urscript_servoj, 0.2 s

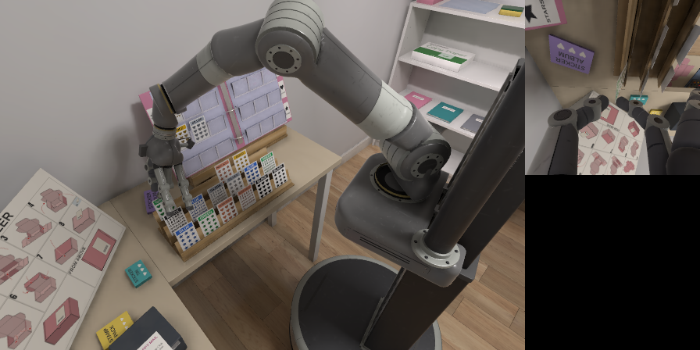R joints -43 43 -32 90 38 60 163, 646 320 916, 8 36 -93, -98 22 0, 12, tips 0 -18 176, 30 125 157, 0 16 178, -30 125 157. Torso joints 730. Base. Camera 8 639 1558, 44 -58 -68, -81 -59 -3
servoj([-0.7567, 0.7556, -0.5518, 1.5728, 0.6570, 1.0442, 2.8384])
rq_move(235)
set_thumb([0.000, -0.018, 0.176])
set_index([0.030, 0.125, 0.157])
set_middle([0.000, 0.016, 0.178])
set_ring([-0.030, 0.125, 0.157])
set_torso([0.730])
set_base([0.000, 0.000, 0.0000])

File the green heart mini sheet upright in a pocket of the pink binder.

servoj([-0.7568, 0.7638, -0.5416, 1.5930, 0.6833, 1.0148, 2.8265])
set_middle([0.000, 0.017, 0.178])
set_ring([-0.030, 0.124, 0.157])
set_base([0.000, 0.000, -0.0006])
